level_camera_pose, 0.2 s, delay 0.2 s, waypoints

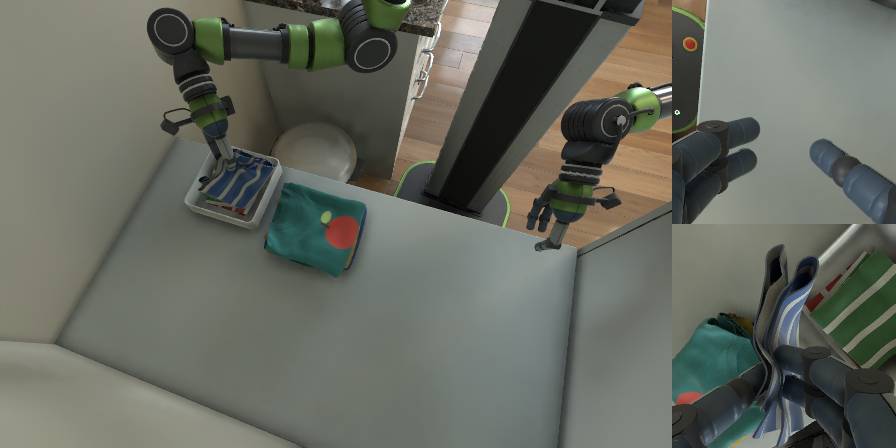R -255 623 394, 2 96 -29, -53 26 81, 0, tips 0 -13 144, 12 2 146, -12 3 147. L 380 698 248, -5 96 -27, -20 -28 -94, 33, tips 0 26 145, 12 -24 146, -12 -25 147. Base. Camera 831, -5 93 37, 100 5 0
R436656348502596471447526581000t500500500i500500500m500500500 L595675312495596473480472406033t500500500i500500500m500500500 B500500500

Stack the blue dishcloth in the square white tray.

R435660350504596471446526580000t500529483i500479487m500475485
